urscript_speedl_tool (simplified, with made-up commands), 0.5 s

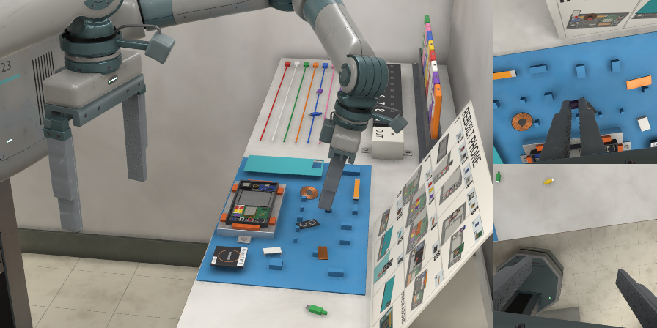R -175 454 847, 0 100 0, -43 0 -90, 128. L 146 720 1311, -22 98 4, -16 0 -99, 12. Base. Camera 768, 0 44 90, 100 1 0

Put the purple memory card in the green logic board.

right: speedl(in_tool([0.000, 0.000, 0.000, 0.00, 0.00, 0.00]), a=5)
right: rq_move(0)
left: speedl(in_tool([-0.225, 0.044, 0.048, 0.00, 0.00, 0.00]), a=5)
left: rq_move(235)
set_base([0.000, 0.000, 0.000])
